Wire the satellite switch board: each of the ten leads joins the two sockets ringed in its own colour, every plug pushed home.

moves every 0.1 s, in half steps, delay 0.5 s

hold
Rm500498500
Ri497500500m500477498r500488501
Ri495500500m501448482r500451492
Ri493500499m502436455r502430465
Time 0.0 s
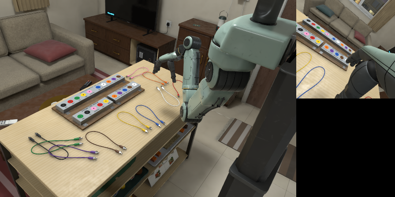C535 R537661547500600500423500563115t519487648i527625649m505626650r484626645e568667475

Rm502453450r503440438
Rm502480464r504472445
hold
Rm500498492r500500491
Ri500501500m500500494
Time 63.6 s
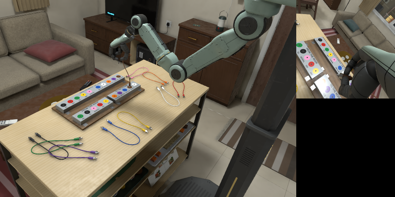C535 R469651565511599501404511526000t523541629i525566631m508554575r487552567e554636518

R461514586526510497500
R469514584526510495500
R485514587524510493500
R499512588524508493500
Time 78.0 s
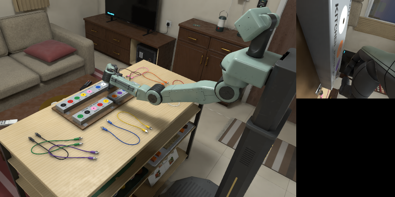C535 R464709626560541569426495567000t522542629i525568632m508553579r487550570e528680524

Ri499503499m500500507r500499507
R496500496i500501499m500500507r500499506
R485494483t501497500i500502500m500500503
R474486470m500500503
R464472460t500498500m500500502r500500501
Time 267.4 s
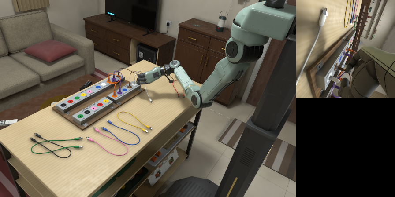C535 R502701597425545549446502416007t522538629i524575631m508552589r486548580e590677518

R504504494471512480500
R506506494471512480500
R506508494473510480500
R506508494473510480500
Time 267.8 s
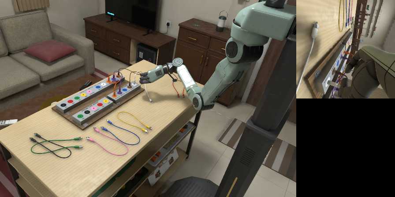C535 R507700594430554546443497418007t522538629i524575631m508552590r486548580e592678515

R506510492471510480500
R508512492471512480500
R508512494473512480500
R508512492473510480500
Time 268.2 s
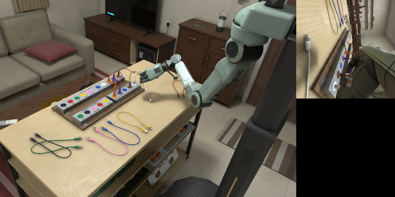C535 R509702593443573538435489425007t522538629i524575631m508552590r486548580e590677518

R506510492471510482500
R506512494471512480500
R506512494473512480500
R506512492473510480500
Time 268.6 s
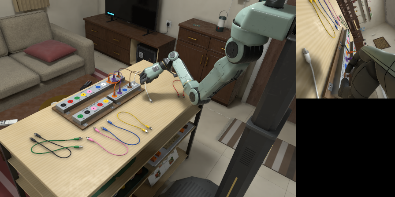C535 R511705591458587525427484433007t522538629i524575631m508552590r486548580e588674522

R508512492473510480500
R508510492473510480500
R508510492473512482500
R508512492473512482500
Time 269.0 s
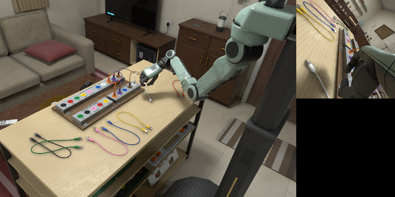C535 R513708589473596508419482444007t522538629i524575631m508552590r486548580e585671527

R508514494471512480500
R508512494471510480500
R508512492473510480500
R508512492473512480500
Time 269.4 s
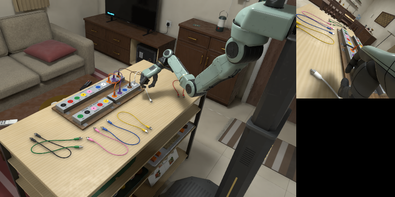C535 R516710586487599489413483454007t522538629i524575631m508552590r486548580e583668532

R508512492473510482500
R508512494475510483500
R506510494481508485500
R504506494487506489500
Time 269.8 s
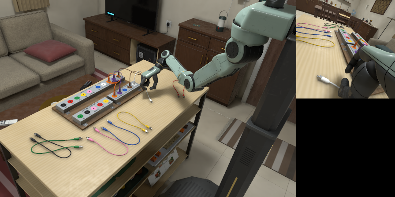C535 R518713583499595468407488465007t522538629i524575631m508552590r486548580e580663538

R502502496492504496500
hold
hold
hold
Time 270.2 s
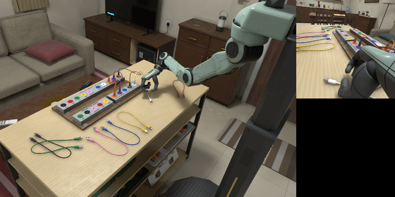C535 R520716581509586449403495475007t522538629i524575631m508552590r486548580e578658544

R505514486500496498500
R510528469500492498500
R510536459500490500500
R510534463502490500500
R508530472
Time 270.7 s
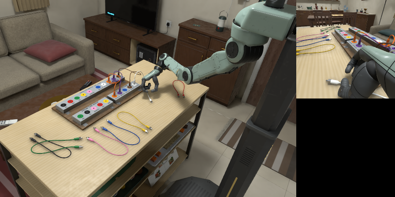C535 R521716580510583445403497477007t522538629i524575631m508552590r486548580e577656546

R505526484500498500500
R502522494
R500520498
R500514498
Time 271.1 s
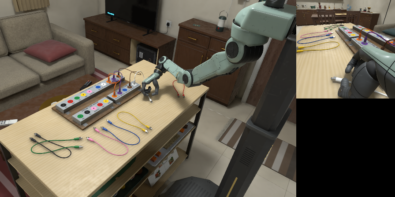C535 R523721575513583446404497473007t522538629i524575631m508552590r486548580e578659542

R500514498t499501501i500498500
Rt499503501i501495500
hold
Ri500495500
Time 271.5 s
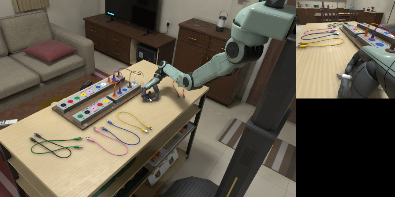C535 R524727571515583446405498470007t523538628i524575631m508552590r486548580e578661539

Rt498503501i500495500
Ri500495500
Rt498498501i500499500
Rt498503499i501496498m500500499r501500499
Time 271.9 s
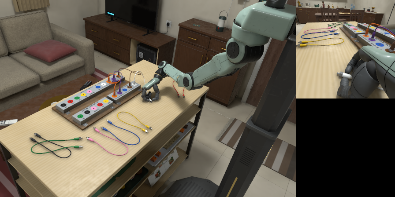C535 R524727571514584448405497469005t524538628i524573631m508552590r486548580e578661539

Rt499508497i502492496m500499496r501500496
Rt499511495i502489494
R502512498t499511495m500500496
R502506498m500500496r500500496
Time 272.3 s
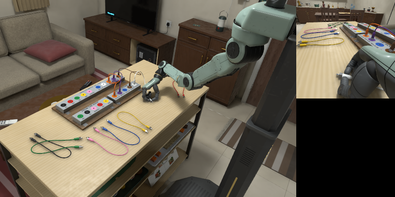C535 R524727571514584448405497469001t524540628i524568631m508552590r486548580e578661539

R502496498m500500496
R502486498i502490495m500500496r500500497
R502478498t500509496i502492496m500500496r500501497
R500472498t500506498i501495498m500500496r500501497
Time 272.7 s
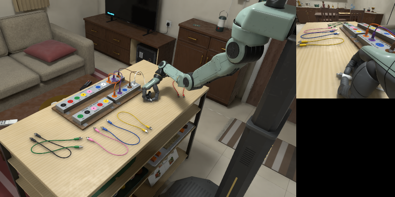C535 R524727571514584448405497469000t525541628i525566630m508552586r487549577e578662539

R500472500t500505498i501496498m500500496r500501497
R500482500m500501497r500501497
hold
Rm500502499r500501498
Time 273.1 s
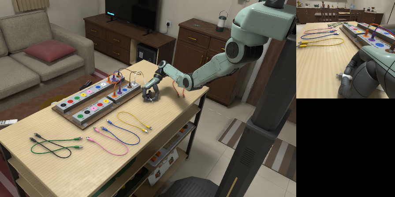C535 R524726571515583447405498470000t523541628i525566630m508552582r487549573e578662538

hold
R498496500
R492482500504502504500
R484462497508504506500
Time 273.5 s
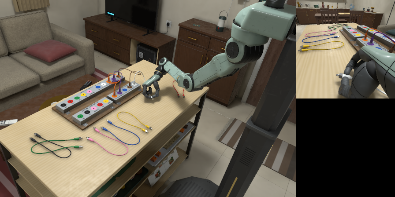C535 R524721571515583447405498470000t523541628i525566631m508552577r487550570e579663538

R480446493514504509500
R477436489515506511500
R473428486517508511500t501507498i500494497r500501500
R471420486519508511500t501508497i501493496
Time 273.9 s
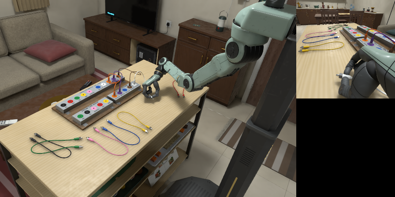C535 R524720571514583447405497470000t523541628i525566631m508554576r487551568e579663538

R469414486521506511500t501509496i501492495
R467408486523506511500t501510495i502491495
R463404488526506509500i502490495
R458404492526506509500t501511495
